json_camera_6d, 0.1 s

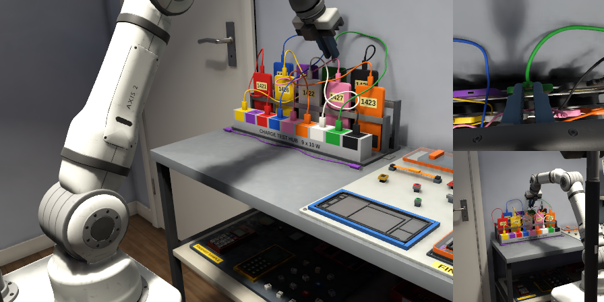R 265 -248 1079, 50 62 60, 63 21 -75, 11. Base. Camera 1152, -7 -94 -34
{"arm": {"position": [0.265, -0.248, 1.079], "rotation": [0.594, -0.752, 0.287, 0.631, 0.214, -0.745], "gripper": 0.011}, "base": [0.000, 0.000, 0.000]}

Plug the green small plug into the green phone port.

{"arm": {"position": [0.266, -0.241, 1.081], "rotation": [0.594, -0.751, 0.287, 0.631, 0.214, -0.745], "gripper": 0.000}, "base": [0.000, 0.000, 0.000]}
